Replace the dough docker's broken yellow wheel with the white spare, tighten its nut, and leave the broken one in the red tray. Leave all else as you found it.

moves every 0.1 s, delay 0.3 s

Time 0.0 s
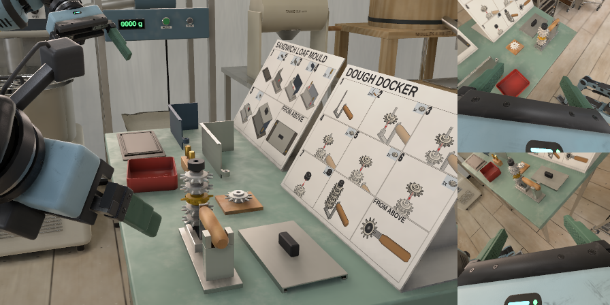C519 R467555355525566571593505463110e438575266 L437541499558567454430511429110e334527506

hold
L504502495500500501500
L510505488501500502500
L519508480502501504500
L526510473503501505500
L531513467504501506500
L533514463504501507495
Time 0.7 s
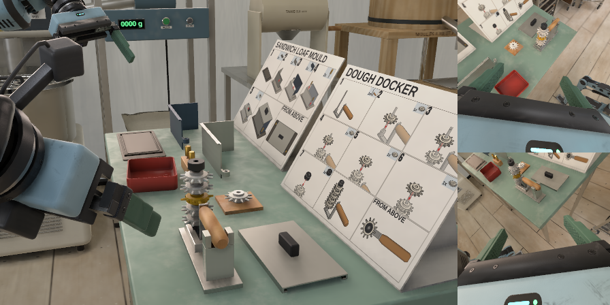C519 R467555355525566571593505463110e438575266 L440542496556569454430510429110e336526506

L534515462504501507500e541479501
L535515462504501506491e545483500
L535513463504501506500e547484498
L533513465504501506500
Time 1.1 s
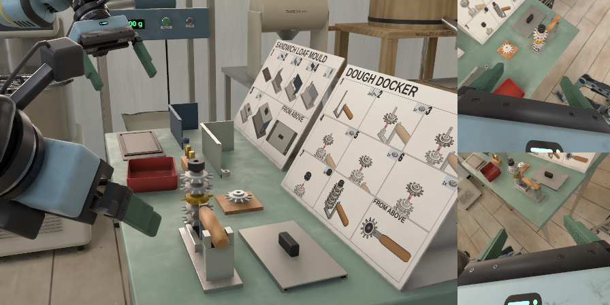C519 R467555355525566571593505463110e438575266 L455549479547578458427507431105e353517508

L533512466504501506496
L534513464504501506500
L534513463504501506496
L532513465503501506500e548484473
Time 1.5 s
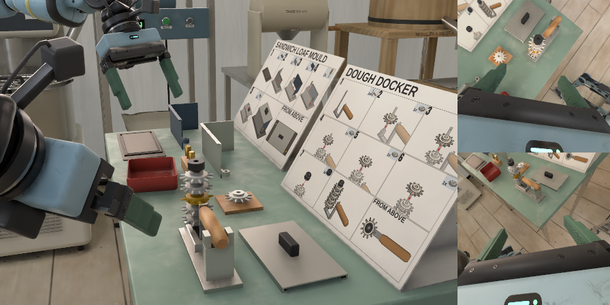C519 R467555355525566571593505463110e438575266 L470554463538585463426504433097e374508504

L527510470503501505497e542496481
L521508478502500503500e532504489
L514504486501500502500e521504494
L506502494e510502497
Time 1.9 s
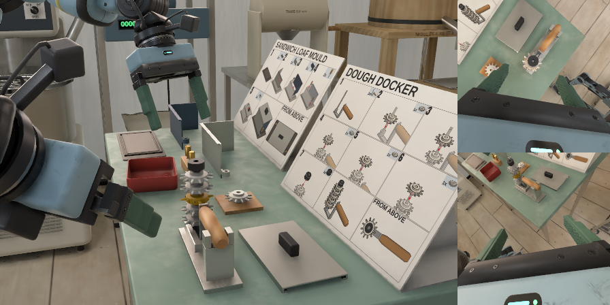C519 R468555354525566571593505463110e438575266 L482560450530589466425501434090e390501494

Le502501500
hold
hold
hold
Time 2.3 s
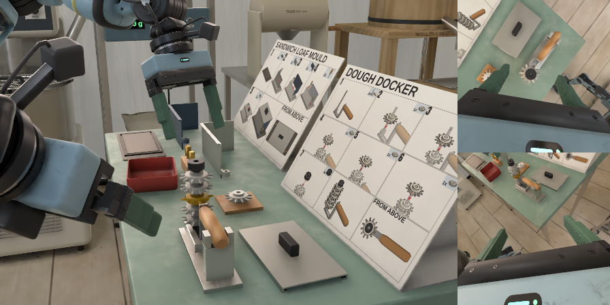C519 R467555355525566571593505463110e438575266 L486561445527591468424500435090e400502491

L500503500504505502494e506503500
L499507500508509503486e513507499
L500510500509512504500e517509498
L500510501510513505493e518508496
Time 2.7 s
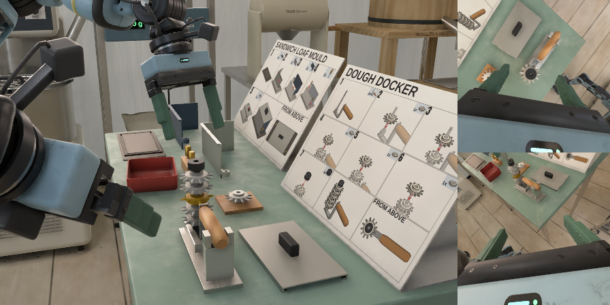C519 R467555355525566571593505463110e438575266 L486562445526592469423500437086e401503491

L499510501510514506500e519507494
L499510501510514505492e518508494
L500510501511513505500e518509494
L500511501511513505493e518509493
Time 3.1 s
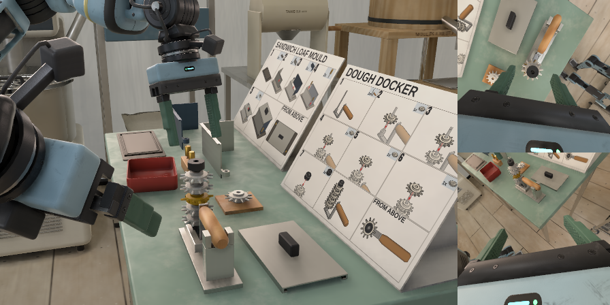C519 R468555355525566571593505463110e438575266 L486565445516596478413503450069e407505490

L500513501510514505500e518509493
L500516501510513505500e517511494
L500517501507509503500e514513498
L500516501504505502500e509514503
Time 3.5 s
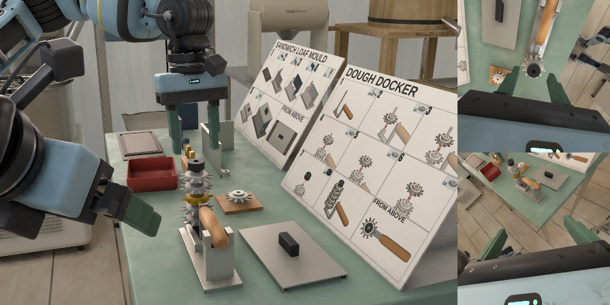C519 R467555355525566571593505463110e438575266 L486570445505599491405502469054e415509487

L500510501
L500504500500500500497
L500500499500500500497
hold
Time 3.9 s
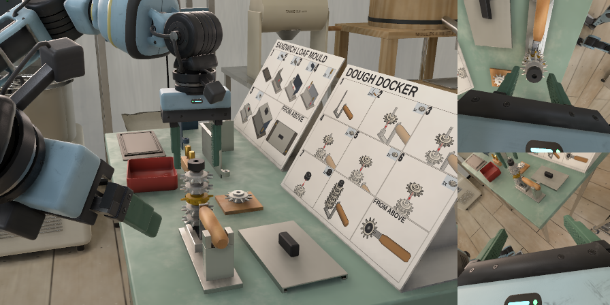C519 R468555355525566571593505463110e438575266 L486577446500600500402500481054e420514486

L500500500
hold
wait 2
L500501500500500500488
L500501499500500500460
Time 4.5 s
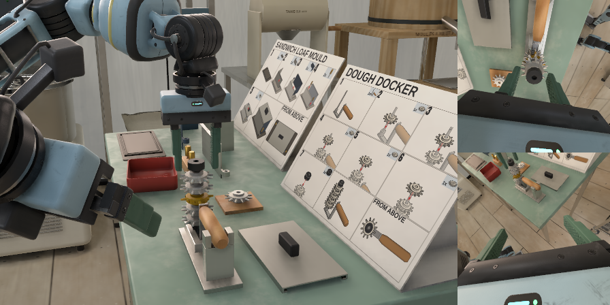C519 R467555355525566571593505463110e438575266 L486577446500600500402500481051e421515486

L499501499500500500460
hold
hold
L500500500500496500500
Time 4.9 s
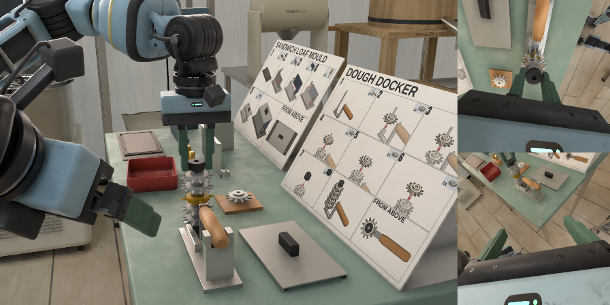C519 R467555355525566571593505463110e438575266 L486578445500600500402500481029e421515486

L500500500500479500500
L500500500500460500500e501501500
L500500500500450500500
L501500500500449500500e501501500
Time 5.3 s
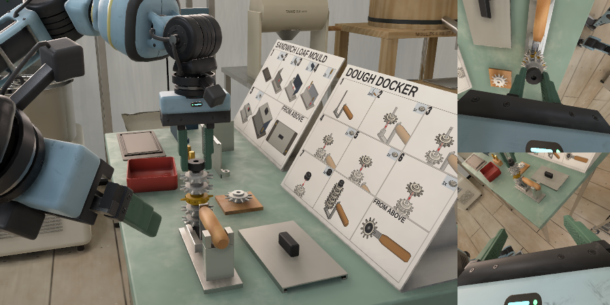C519 R467555355525566571593505463110e438575266 L486578445500600500403500476029e421515486

L500500500500449501500e501502501
L500500500500449500500e500501501
L500500500500449500500e500501501
L500500500500449500500
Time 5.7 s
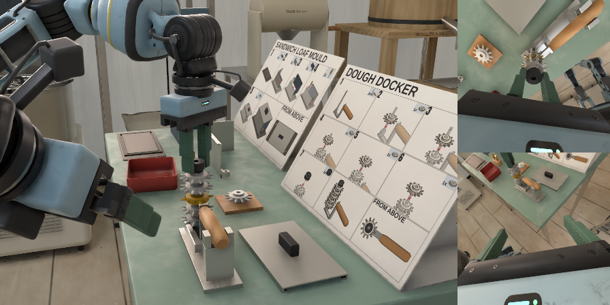C519 R467555355525566571593505463110e438575266 L486577445500600500443500418029e421514486

L500500500500449500500e500499499
L500500500500449500500e501502501
L500500500500449500500e500501501
L500500500500449501500e501501500
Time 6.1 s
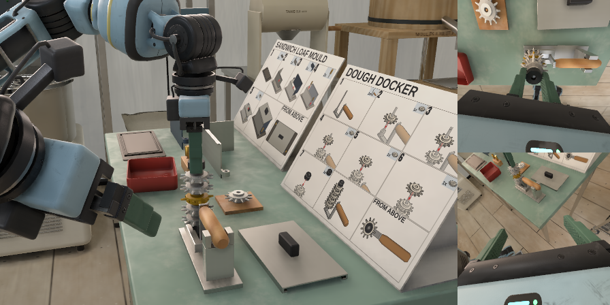C519 R467555355525566571593505463110e438575266 L486577445500600500516500401029e421514486

L500500500500449501500
L500500500500449500500e500502501
L500500500500449500500
L500500501500449500500e500497498
